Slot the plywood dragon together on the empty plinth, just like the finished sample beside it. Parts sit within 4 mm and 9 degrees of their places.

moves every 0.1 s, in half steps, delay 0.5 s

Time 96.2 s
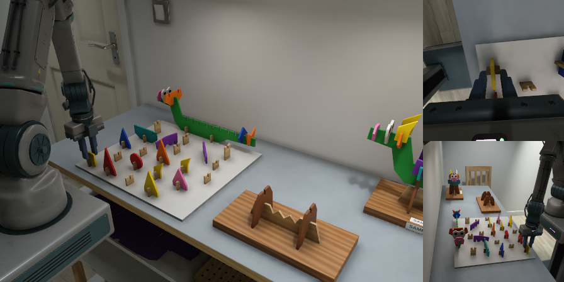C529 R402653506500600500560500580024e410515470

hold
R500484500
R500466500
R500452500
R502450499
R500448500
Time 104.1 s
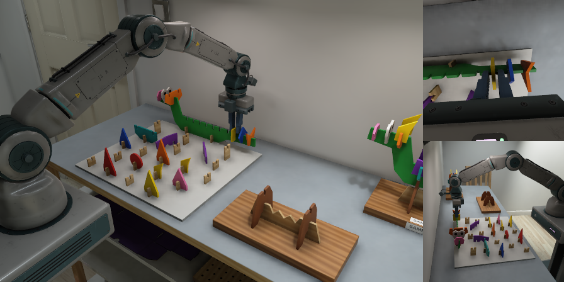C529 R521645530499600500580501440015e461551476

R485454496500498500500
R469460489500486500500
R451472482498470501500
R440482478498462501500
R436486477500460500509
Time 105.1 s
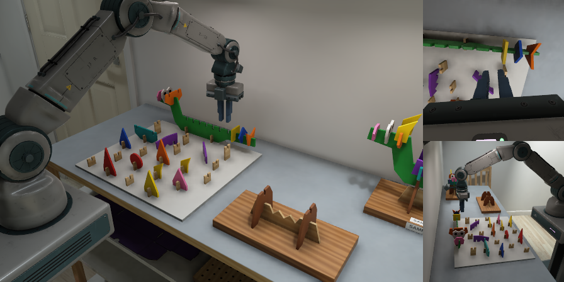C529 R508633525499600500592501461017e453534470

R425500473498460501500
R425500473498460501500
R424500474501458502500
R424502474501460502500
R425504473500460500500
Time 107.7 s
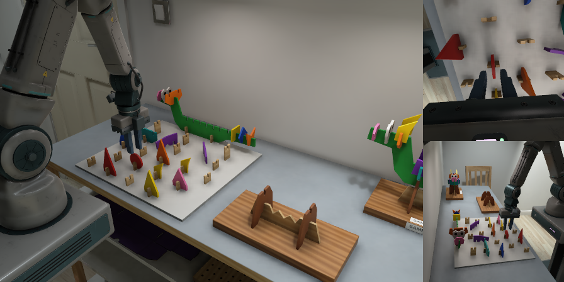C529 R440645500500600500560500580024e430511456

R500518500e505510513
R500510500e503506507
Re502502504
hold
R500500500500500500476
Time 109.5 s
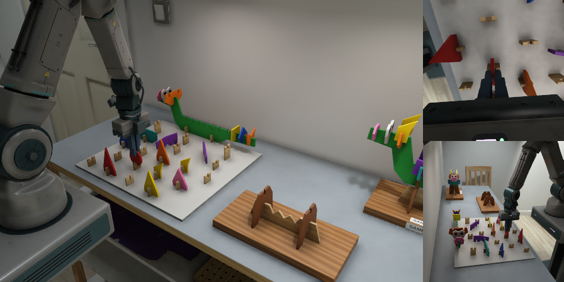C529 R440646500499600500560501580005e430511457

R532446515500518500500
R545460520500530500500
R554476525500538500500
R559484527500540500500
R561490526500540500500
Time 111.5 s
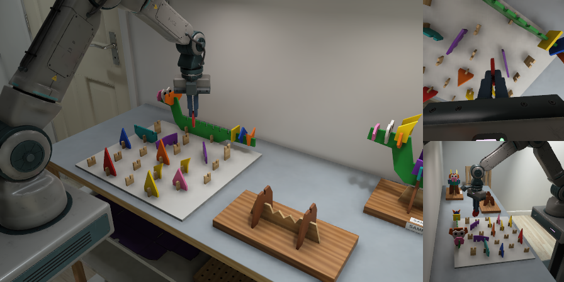C529 R489626523499600500599501490005e443522464

R556516524500538500500
R551518522500538500500
R540526518500526500500
R530530513502512499500
R516520506
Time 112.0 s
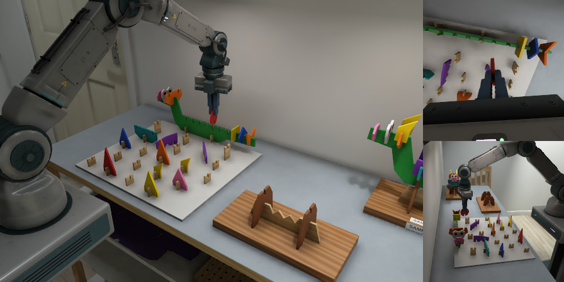C529 R506629530499600500590501457005e451534471

hold
hold
hold
R498506501
R498514501499500498500
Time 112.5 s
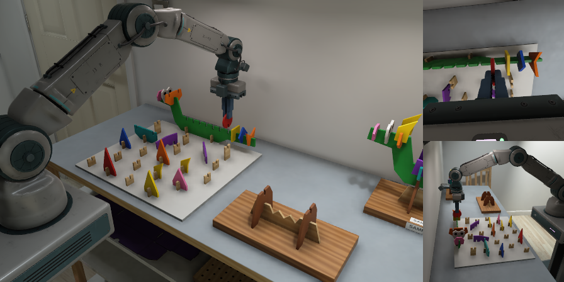C529 R515635534499600501580501440005e457545476

R498518501
R499516498500500500500
R503510497502500504500
R505508496505500507500
R507508497505500507500
R507508495505500507500
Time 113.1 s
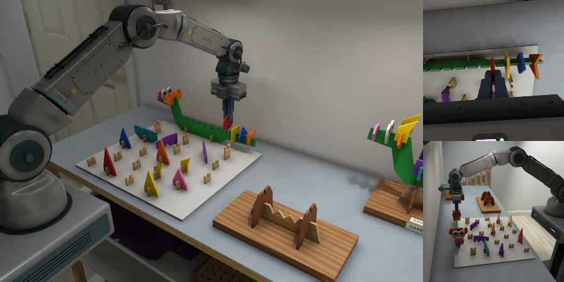C529 R515636535500600501580501440005e457545476

R503510497
R501510497
R500508500
hold
hold
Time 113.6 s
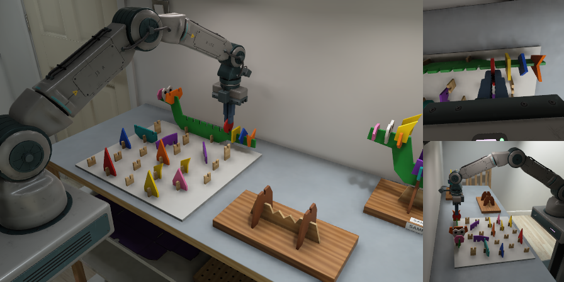C529 R515639534496600503580506440005e460547475

hold
R500504500498500501500
R500506500
R500512500
R500512500
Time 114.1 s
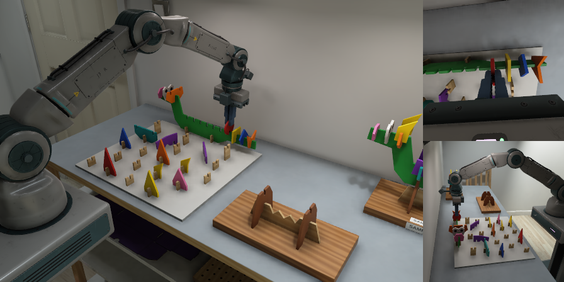C529 R516640534494600504580507440005e460548475

R498516501
R498516501
R500516500
R501514502
R501510502
R500506500
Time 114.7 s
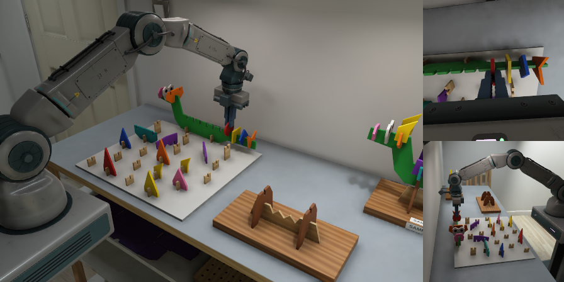C529 R516642534494600504580507440005e461549475

hold
hold
R498502501499500498500
R498500501498500496500
R496496502498500494500
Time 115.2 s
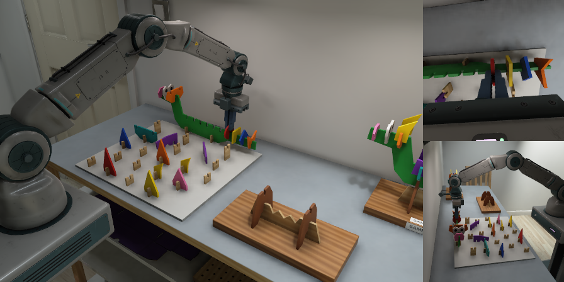C529 R516644534494600503580507440005e461550476

R496496502496500495500
R496494502496500495500
R496496502496500495500
R498498501
R500500500500500500510
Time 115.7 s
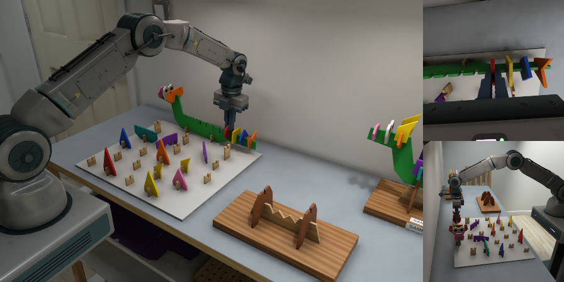C529 R515644534496600503580505440005e460549476

hold
hold
hold
R499496503
R499484503
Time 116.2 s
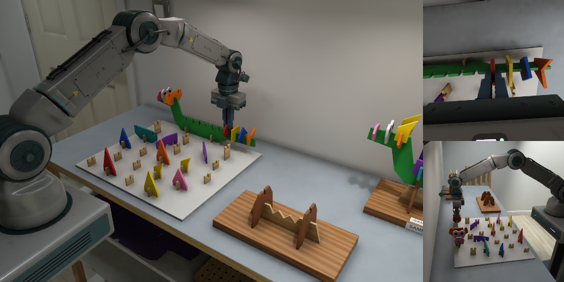C529 R515643534500600500580500440006e458548477

R499468503
R496460502
R494460502499498498500
R490474507498486501500
R485486511498472501500
R483496512500462500500
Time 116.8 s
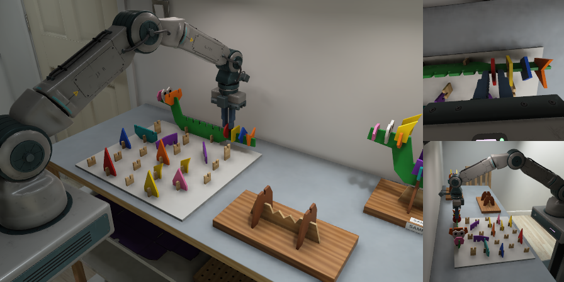C529 R515642534499600500580501440015e457547477

R480498515500460500509
R480500515500460500500
R481504517500462500500
R478504516500462500500
R477504516500462500500
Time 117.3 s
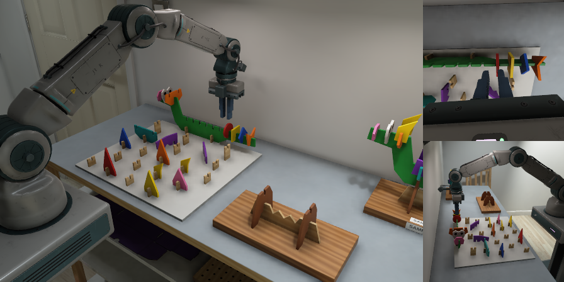C529 R512635536499600500587501451015e456544476

R477506516500460500500
R478506516500460500500
R478506516500462500500
R477506516500462500500
R477508518500462500500
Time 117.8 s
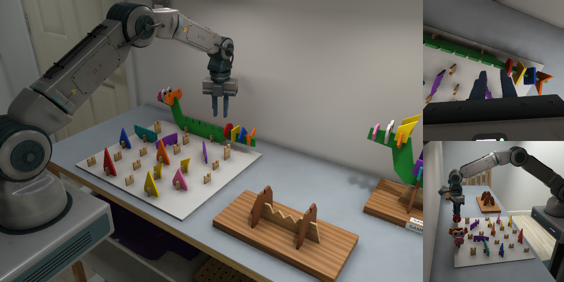C529 R507635540499600500599501484024e455544477

R477508518500462500500
R478508516500462500500
R478506516500462500500
R478506516500460500500
R479508518500460500500
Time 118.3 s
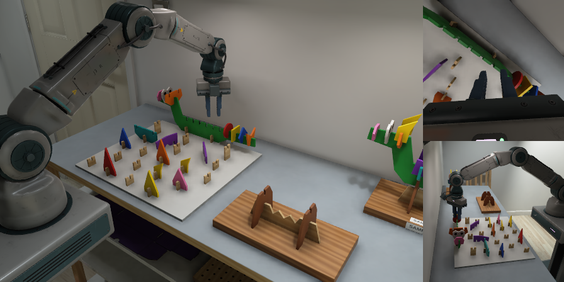C529 R501637544500600500598500518024e454545478

R478508516501462502500
R480508515501462502500
R480510515502462499500
R482512514502464499500
R483516512500472500500
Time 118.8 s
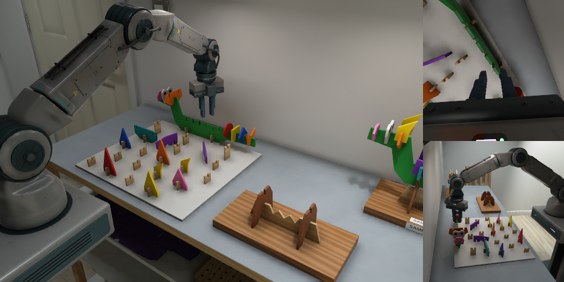C529 R495638549500600499586501551024e454546479

R488518507500480500500
R492512506500490500500
hold
hold
hold
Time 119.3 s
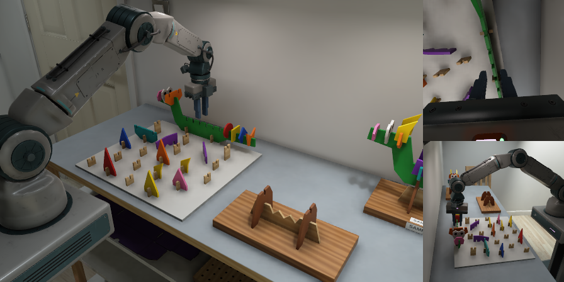C529 R490641552499600500565500576024e454548480

R502514499
R502528499
R502542499
R502544499
R500538500
R500528500
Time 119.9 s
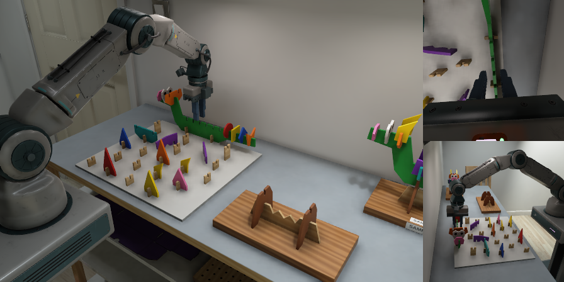C529 R489643553499600500560500580024e454549481

R500516500
hold
hold
R500498500500500500476
hold
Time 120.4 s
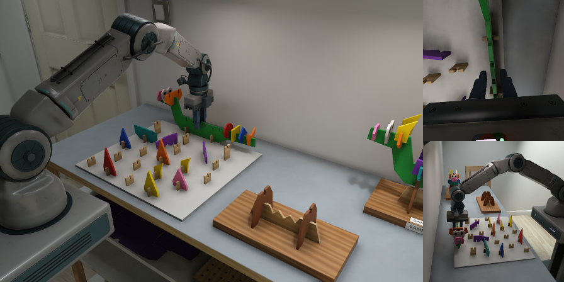C529 R489653553499600500560500580024e455554483

hold
hold
hold
hold
R500482500
